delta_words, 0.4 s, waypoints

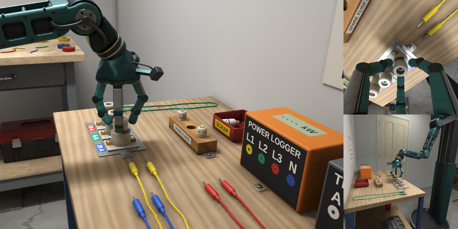R -108 285 696, 1 100 1, -81 1 -59, 42, tips 0 -30 152, 25 15 152, -25 15 152. Base. Camera 347, 1 36 93, 100 -3 0

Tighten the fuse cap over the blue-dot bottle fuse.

R up 4 ccw 9 open 1t500501501i500500500m499500500
